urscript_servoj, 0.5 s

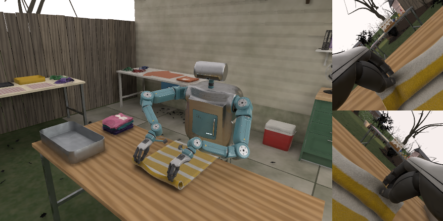R joints 99 27 -116 92 18 -55 103, 663 -117 858, 38 1 -92, 92 4 38, 2, tips 16 41 123, 21 58 126, 4 58 125. L joints 50 19 -44 93 0 -65 46, 661 124 859, 38 -1 -93, -93 2 -38, 1, tips 16 -42 123, 21 -58 125, 4 -57 125. Torso joints 245. Base. Camera 1403 690 1576, -72 -60 -34, -64 76 2
servoj([1.7265, 0.4678, -2.0237, 1.6030, 0.3118, -0.9661, 1.7909]) # right
rq_move(249) # right
set_thumb([0.016, 0.041, 0.123]) # right
set_index([0.021, 0.058, 0.126]) # right
set_middle([0.004, 0.058, 0.125]) # right
servoj([0.8710, 0.3341, -0.7642, 1.6186, 0.0051, -1.1286, 0.8056]) # left
rq_move(253) # left
set_thumb([0.016, -0.042, 0.123]) # left
set_index([0.021, -0.058, 0.125]) # left
set_middle([0.004, -0.057, 0.125]) # left
set_torso([0.245])
set_base([0.000, 0.000, 0.0000])

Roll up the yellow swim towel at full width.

servoj([1.6942, 0.5054, -2.0365, 1.7155, 0.1304, -1.0735, 1.9058]) # right
rq_move(255) # right
set_thumb([0.017, 0.049, 0.120]) # right
set_index([0.020, 0.049, 0.122]) # right
set_middle([0.004, 0.054, 0.123]) # right
servoj([0.7762, 0.3655, -0.7701, 1.7302, -0.1438, -1.0855, 0.8798]) # left
rq_move(255) # left
set_thumb([0.016, -0.050, 0.120]) # left
set_index([0.020, -0.048, 0.122]) # left
set_middle([0.004, -0.053, 0.123]) # left
